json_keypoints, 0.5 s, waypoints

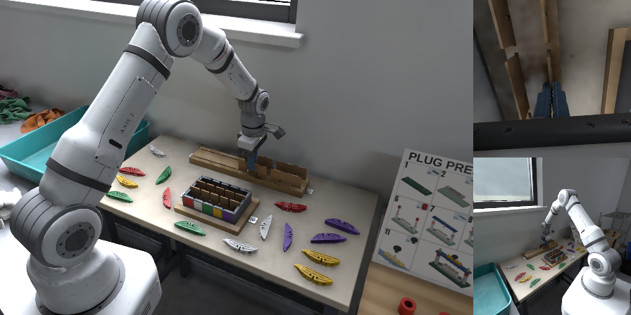R 602 -197 56, 0 -1 -100, -99 17 0, 2. Base. Camera -243 -420 688, 78 25 -57, 31 -95 0
{"arm": {"points": [601.2, -196.7, 176.5, 612.6, -199.3, 56.5, 590.6, -195.4, 56.4]}, "base": [0.0, 0.0, 0.000]}

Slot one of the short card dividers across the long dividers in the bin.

{"arm": {"points": [599.6, -195.4, 216.0, 609.7, -197.7, 96.0, 590.0, -194.3, 95.9]}, "base": [-0.2, 0.0, 0.000]}
